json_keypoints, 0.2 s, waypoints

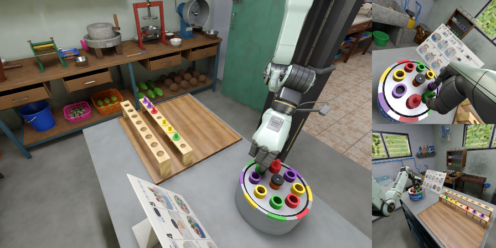R 456 363 168, 0 -2 -100, 89 46 -1, 16, tips 19 31 149, 21 81 150, 8 52 86, -13 49 76. Camera 840 594 648, -32 -69 -65, -90 43 0
{"arm": {"points": [455.5, 365.0, 288.4, 439.6, 354.8, 168.6, 471.4, 371.3, 168.3], "thumb": [19.3, 31.2, 148.6], "index": [20.7, 80.7, 150.3], "middle": [8.2, 51.7, 86.3], "ring": [-13.4, 49.3, 75.9]}}

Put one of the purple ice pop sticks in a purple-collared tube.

{"arm": {"points": [458.7, 358.3, 332.5, 442.5, 347.9, 212.6, 475.0, 364.8, 212.4], "thumb": [19.4, 30.7, 148.7], "index": [20.8, 80.2, 149.6], "middle": [8.2, 52.9, 89.6], "ring": [-13.5, 48.6, 79.5]}}
